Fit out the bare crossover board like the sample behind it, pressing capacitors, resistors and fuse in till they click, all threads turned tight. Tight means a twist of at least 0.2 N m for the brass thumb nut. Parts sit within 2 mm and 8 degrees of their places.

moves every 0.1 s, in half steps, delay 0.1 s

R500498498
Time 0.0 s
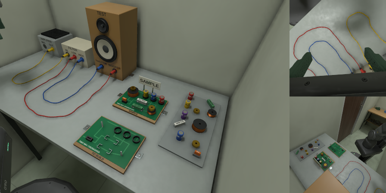C542 R366563401500600500450500586110e372460319

B502497500
B508489500
B515479500
B522469500
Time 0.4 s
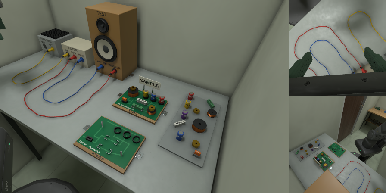C542 R369563399500600500450501586110e374460318

B528460500
B533453500
B536449500
B538448500
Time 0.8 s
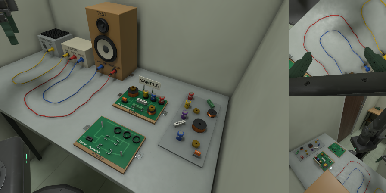C542 R392562389500600500450500586110e398460307

B537449500
B535451500
B531456500
B526463501
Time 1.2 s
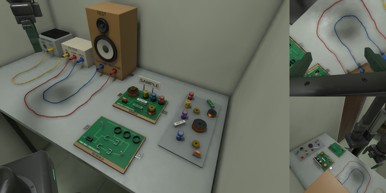C542 R414562379500600500450500586110e417460299

B520472500
R498500500 B513481500
B506492500
hold
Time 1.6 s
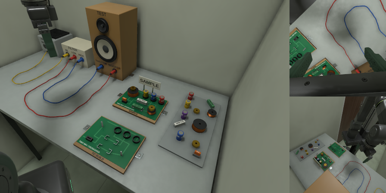C542 R426562373500600500450500586110e431460293

hold
hold
hold
hold
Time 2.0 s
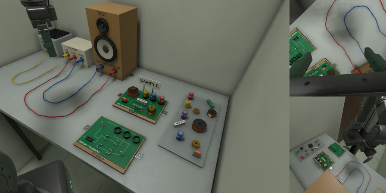C542 R425563374500600500450500586110e431460293

hold
hold
R513504499500502500460
R529508498500504500460
R555516500500506500460
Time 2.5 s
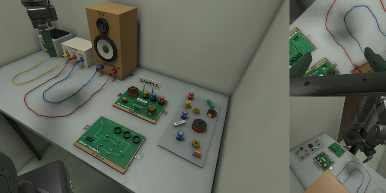C542 R426563374500600500450500587110e432460293

R580524501500508500500
R598534500500510500500
R611538500500512500460
R616538502500514500462
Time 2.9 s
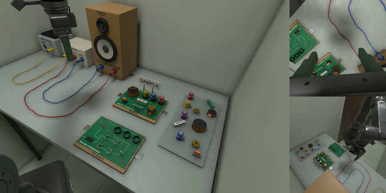C542 R442568374500600500455500589074e436461296

R616538502500514498500
R616538502500514498500
R616538502502512498500
R616538502502512498500
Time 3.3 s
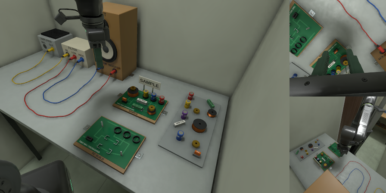C542 R466576375499600499465500594036e444464304

R615538499500514498500
R615538501500514498500
R616536502500514498500
R616536502500512500500
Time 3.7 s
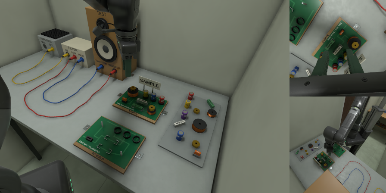C542 R491585376500600500474500597036e455469312

R615538501500512500500
R615538501500514498500
R613538499500514498500
R613538499500512498500
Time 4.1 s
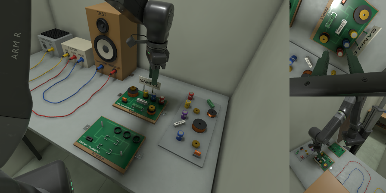C542 R516593376499600500483500599036e470477321

R609538500500512498500
R594536501500512498500
R578534499500510498500
R567536501500508500500
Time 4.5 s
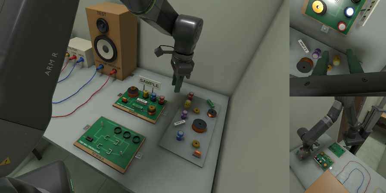C542 R539602377500600500493500600036e484488326

R560538499500506500500
R541534499502504498500
R521526499
R504514499
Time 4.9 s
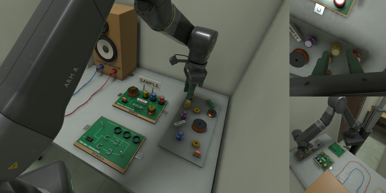C542 R552610377499600500497500600036e493497329

hold
hold
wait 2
R498496498
hold
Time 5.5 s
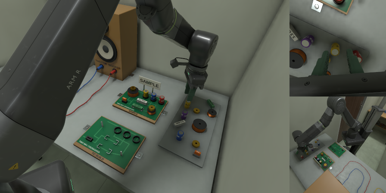C542 R553612377500600500497500600036e494498330

hold
R498498498
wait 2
R504508493
R507520489
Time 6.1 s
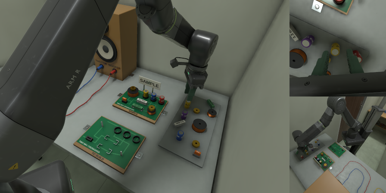C542 R552612377500600501497499600036e494498330

R507534489
R504542493
R501538494
R500526498
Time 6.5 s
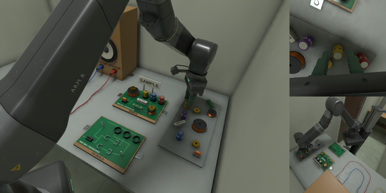C542 R554620375500600500498500600036e496502331

R500512498
hold
R498498498
R498498498500500500464
hold
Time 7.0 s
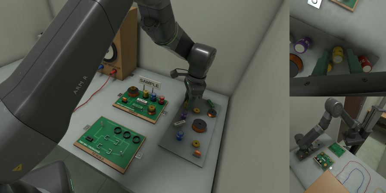C542 R554622375500600500498500600036e497504332

hold
hold
hold
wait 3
R498486498
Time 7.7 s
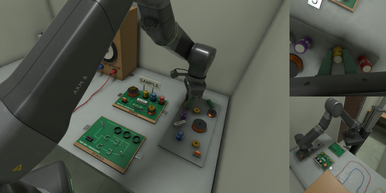C542 R554622375500600500497500600021e497504332

R498470498
R498444498
R493426494
R469422483500496500500
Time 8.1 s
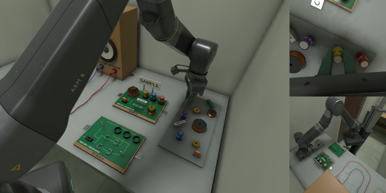C542 R554616375500600500497500600021e496500330

R441434470500492500500
R417454459498488500500
R402472451498486502500
R395486446500484502500
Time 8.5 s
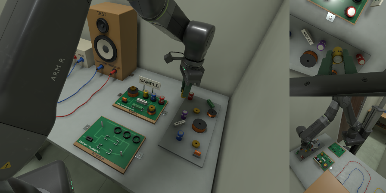C542 R543603370500600500492500600021e486487323

R394494443500484500500
R392498443500484500500
R391498445500486502500
R393498445500486502500
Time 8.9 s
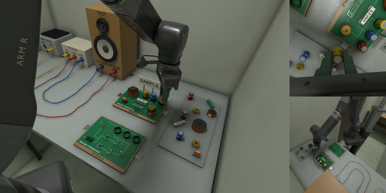C542 R520601358501600500480500598021e473475315

R393500445500484502500
R397506448500484500500
R404512452500486500500
R419520457500488502500
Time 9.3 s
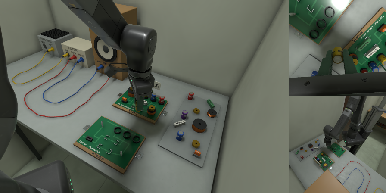C542 R497602347500600500469500595021e461468308

R434528465500490502500
R452544475
R467554482500496500500
R484548490
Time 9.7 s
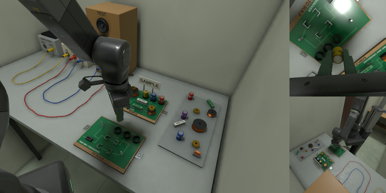C542 R483608340500600500463500593021e455467309

R495532497
R500516498
hold
hold
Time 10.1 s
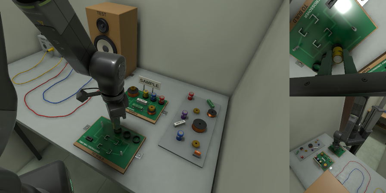C542 R481616339500600500462500592021e457471316

hold
R502506498
R504514499
R504514499
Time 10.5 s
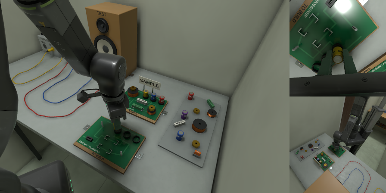C542 R481617339500600500462500592021e457471316

R502512498
R500512498
R500514498
R500516498
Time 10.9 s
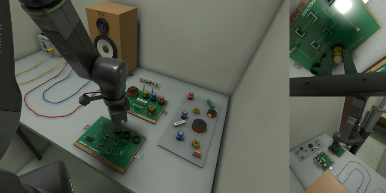C542 R482620339500600500462500592021e458474320

R500520498
R500522498
R500520498
hold
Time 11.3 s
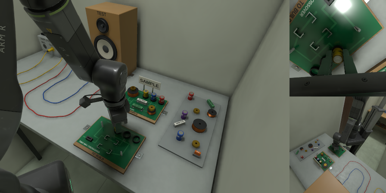C542 R482621339500600500462500592021e459475321

hold
R500514498
R500508498
R500502498
R500498498
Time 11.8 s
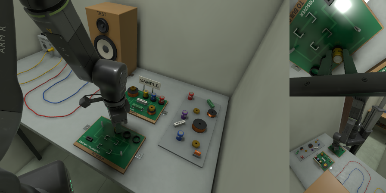C542 R482621339500600500462500592021e459475321

hold
hold
R500498498500500500510
R500498498500500500509
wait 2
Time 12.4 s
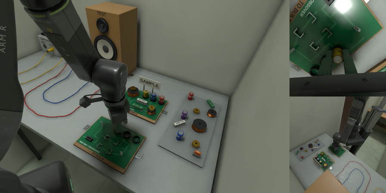C542 R482621339500600500462500592022e459475321

hold
hold
R498492498
R498480498
R500460498
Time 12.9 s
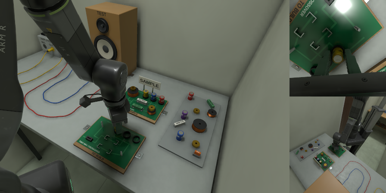C542 R482621339500600500462500592030e459474320

R504436499
R528430496500508500500
R568448491500518500500
R601470490500524500500
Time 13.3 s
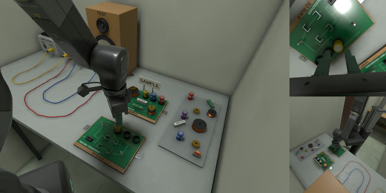C542 R484609338500600500464500593030e456467309

R615486489500528500500
R618494487500530500507
R620500488500532500500
R615504489500530500500
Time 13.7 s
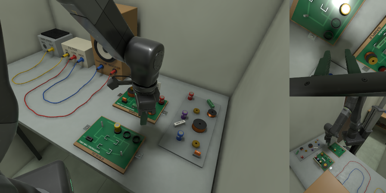C542 R507605336499600500483500599030e468468305

R607508489498528498500
R592512490498524498500
R580518491500520498500
R559522493500516498500
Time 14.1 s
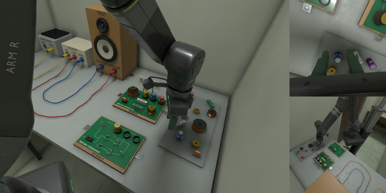C542 R532607334499600500506500600037e484476307

R534522495
R513516497500504500500
hold
R500502498
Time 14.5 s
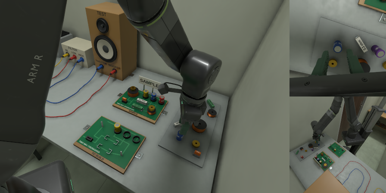C542 R539611333499600500512500599037e488479308

hold
hold
R498510500
R498522500
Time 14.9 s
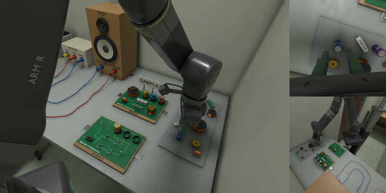C542 R539611333499600500512500599037e489479308

R498536500
R498544500
R498540500500500498500
R498528498
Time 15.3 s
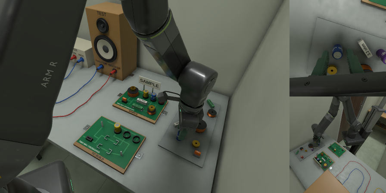C542 R539620334499600500512500599037e492483312

R498512498
hold
hold
R498498500500500500464
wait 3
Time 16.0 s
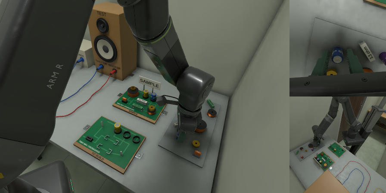C542 R539622334500600500512500599037e494485314

hold
hold
hold
hold
R500486498
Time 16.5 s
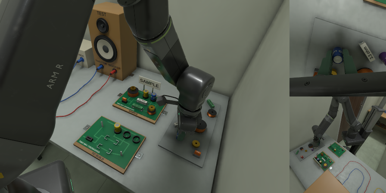C542 R539622334500600500512500599021e494485314

R498468498
R497440497
R490420498500498500500
R463418500500492500500
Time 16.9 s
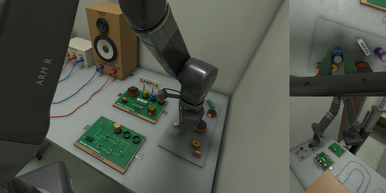C542 R538613333500600500512500599021e491481311

R430432501500484500500
R399458502500476500500
R383482500500472502500
R377500501500472502500
